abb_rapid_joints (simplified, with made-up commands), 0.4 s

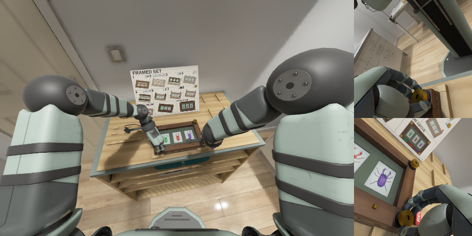R joints 141 -4 24 127 30 17 30, 467 -137 913, -1 0 -100, 98 -21 -1, 23, tips 8 22 104, 21 56 105, 6 59 105, -8 35 48. L joints 126 6 9 94 -28 -56 -111, 428 101 911, -1 0 -100, 70 71 -1, 15, tips 18 -27 104, 20 -56 105, 3 -52 105, -8 -36 48. Torso joints 717. Base. Head 0 47. Camera 136 -1 1450, 68 0 -74, 0 -100 0
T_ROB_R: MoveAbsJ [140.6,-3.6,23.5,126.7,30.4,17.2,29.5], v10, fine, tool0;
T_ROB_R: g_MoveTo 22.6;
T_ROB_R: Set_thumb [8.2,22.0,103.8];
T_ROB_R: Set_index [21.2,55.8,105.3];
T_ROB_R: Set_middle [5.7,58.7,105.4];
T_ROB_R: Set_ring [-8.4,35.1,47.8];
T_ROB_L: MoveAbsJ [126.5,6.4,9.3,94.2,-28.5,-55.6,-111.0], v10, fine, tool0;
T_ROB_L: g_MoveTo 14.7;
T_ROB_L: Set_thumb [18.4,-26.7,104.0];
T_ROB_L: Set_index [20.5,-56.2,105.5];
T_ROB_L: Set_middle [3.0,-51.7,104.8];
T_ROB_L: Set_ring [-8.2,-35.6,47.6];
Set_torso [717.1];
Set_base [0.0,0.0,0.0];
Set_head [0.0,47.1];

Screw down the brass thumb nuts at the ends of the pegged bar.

T_ROB_R: MoveAbsJ [140.8,-3.8,23.8,127.1,30.6,17.2,30.0], v10, fine, tool0;
T_ROB_R: g_MoveTo 34.4;
T_ROB_R: Set_thumb [11.7,15.3,104.4];
T_ROB_R: Set_index [20.7,63.2,104.7];
T_ROB_R: Set_middle [5.8,62.3,105.4];
T_ROB_R: Set_ring [-8.3,34.0,53.8];
T_ROB_L: MoveAbsJ [126.6,6.2,8.9,94.7,-28.3,-55.6,-111.3], v10, fine, tool0;
T_ROB_L: g_MoveTo 0.0;
T_ROB_L: Set_thumb [5.8,-48.0,94.6];
T_ROB_L: Set_index [18.7,-41.7,101.5];
T_ROB_L: Set_middle [5.1,-42.7,99.9];
T_ROB_L: Set_ring [-8.2,-36.6,46.7];
Set_base [0.0,0.1,0.0];
